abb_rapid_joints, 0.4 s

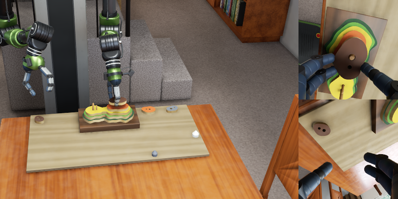R joints -32 -14 130 -35 -112 -45, 418 -97 166, 55 20 -81, 19 92 35, 53, tips 0 -35 146, 12 34 147, -12 34 147. L joints -6 -9 122 -9 -75 -169, 453 203 122, -3 2 -100, 99 11 -2, 39, tips 0 29 145, 12 -30 147, -12 -25 146. Torso joints 645. Camera 1977 28 1096, -83 17 -54, 18 98 4
T_ROB_R: MoveAbsJ [-32.3,-13.7,130.3,-34.5,-111.6,-44.7], vmax, fine, tool0;
T_ROB_R: g_MoveTo 52.7;
T_ROB_R: Set_thumb [0.0,-35.4,145.6];
T_ROB_R: Set_index [11.5,34.2,147.0];
T_ROB_R: Set_middle [-11.5,34.4,146.7];
T_ROB_L: MoveAbsJ [-5.8,-9.1,121.7,-8.9,-74.8,-169.2], vmax, fine, tool0;
T_ROB_L: g_MoveTo 39.2;
T_ROB_L: Set_thumb [0.0,28.6,145.4];
T_ROB_L: Set_index [11.5,-30.1,146.6];
T_ROB_L: Set_middle [-11.5,-25.2,146.4];
Set_torso [645.3];

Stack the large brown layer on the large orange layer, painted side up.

T_ROB_R: MoveAbsJ [-32.4,-13.7,130.3,-34.6,-111.5,-44.7], vmax, fine, tool0;
T_ROB_R: g_MoveTo 52.5;
T_ROB_R: Set_thumb [0.0,-35.7,145.6];
T_ROB_R: Set_index [11.5,34.1,147.0];
T_ROB_R: Set_middle [-11.5,33.8,147.0];
T_ROB_L: MoveAbsJ [-5.7,-9.7,120.2,-8.9,-72.7,-168.9], vmax, fine, tool0;
T_ROB_L: g_MoveTo 25.2;
T_ROB_L: Set_thumb [0.0,25.1,144.9];
T_ROB_L: Set_index [11.5,-24.6,145.5];
T_ROB_L: Set_middle [-11.5,-26.2,146.4];
